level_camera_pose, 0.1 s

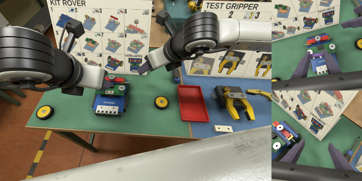R 56 361 356, -28 84 47, 87 0 50, 78. L -122 340 257, 10 87 49, 98 0 -20, 43. Base. Head -11 56. Camera 470, 0 83 56, 100 0 0
R514590339472584547587500550078 L469585314510587549598500480043 B500500500 E500500

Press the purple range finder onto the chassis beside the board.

R515590340470582549586500552078 L474587316505586550600499492033
